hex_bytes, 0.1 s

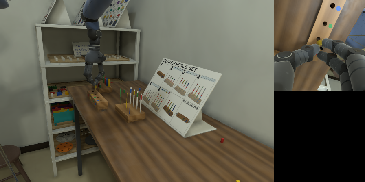R -228 292 998, -1 100 -6, -66 -5 -75, 0, tips 0 -11 176, 15 15 179, -15 6 176. Base. Camera 412, 2 32 95, 100 -5 0

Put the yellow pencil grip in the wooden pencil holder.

7FD7F68577898087FDFF6800800800800800800800800800800800800
